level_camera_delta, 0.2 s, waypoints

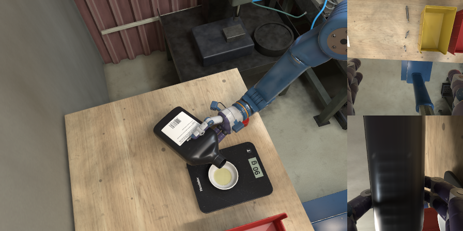R 8 739 290, -81 2 -59, 12 98 -13, 49, tips 0 -41 145, 12 26 146, -12 26 146. L 264 380 -333, 0 100 0, -26 0 97, 126, tips 0 75 145, 12 -74 147, -12 -74 147. Camera 838, -7 89 45, 100 8 0

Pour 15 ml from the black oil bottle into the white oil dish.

R501498499501500502485t500533491i500473491m500474490 L501500499500500500500
